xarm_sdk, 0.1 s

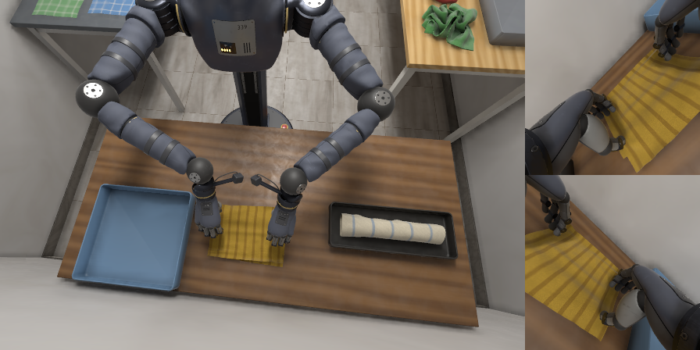R 638 -49 51, 1 1 -100, 100 9 1, 50, tips 15 14 124, 21 79 125, 4 79 125, -12 80 121, -27 81 110. L 655 139 52, 1 0 -100, -96 26 -1, 50, tips 15 -14 124, 21 -79 125, 4 -79 125, -13 -79 122, -28 -82 109. Base. Camera 754 125 877, -32 -4 -95, -4 100 -3
right.set_servo_cartesian([637.8, -49.3, 51.5, 179.4, -0.3, 95.0])
right.set_gripper_position(441)
right.move_thumb(14.9, 14.3, 124.1)
right.move_index(21.0, 79.1, 125.2)
right.move_middle(3.8, 79.0, 125.0)
right.move_ring(-12.1, 79.9, 121.3)
right.move_little(-27.1, 81.5, 109.5)
left.set_servo_cartesian([654.7, 138.5, 51.5, -179.5, 0.1, -105.3])
left.set_gripper_position(444)
left.move_thumb(15.4, -14.2, 123.9)
left.move_index(20.6, -79.4, 125.4)
left.move_middle(3.8, -79.1, 124.9)
left.move_ring(-12.9, -79.4, 121.5)
left.move_little(-27.6, -82.1, 109.5)
base.move(0.0, 0.0, 0.0)

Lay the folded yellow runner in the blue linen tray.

right.set_servo_cartesian([638.9, -49.1, 50.0, 179.4, -0.3, 95.0])
right.set_gripper_position(442)
right.move_thumb(15.0, 14.2, 124.1)
right.move_index(21.0, 79.6, 125.1)
right.move_middle(3.8, 79.1, 124.9)
right.move_ring(-12.1, 80.1, 121.3)
right.move_little(-27.0, 81.7, 109.5)
left.set_servo_cartesian([655.4, 138.3, 49.9, -179.5, 0.1, -105.0])
left.move_thumb(15.4, -14.1, 123.9)
left.move_index(20.6, -79.6, 125.3)
left.move_middle(3.8, -79.2, 124.9)
left.move_ring(-12.9, -79.6, 121.5)
left.move_little(-27.6, -81.4, 109.4)
base.move(0.2, 0.0, 0.0)
